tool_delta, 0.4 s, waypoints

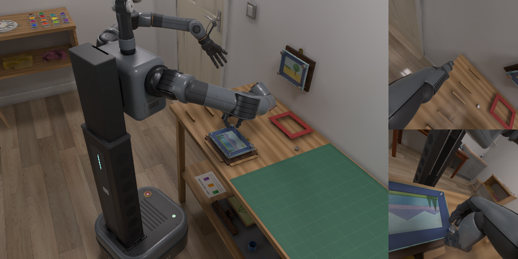R 193 1010 1338, 0 100 1, -97 0 23, 29, tips 17 25 124, 26 69 125, 6 71 124, -13 41 64. L 157 838 1675, 56 50 -67, -22 -68 -70, 27, tips 58 -103 74, 33 -140 101, 6 -153 101, -22 -144 97. Base. Camera 1867, 0 61 79, 100 0 0

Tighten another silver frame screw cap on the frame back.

R498499500500500404498t500501500i500500500m500497500r500500503 L500500500500500500499t500500500i501497496m500501501r500500500 B500500500
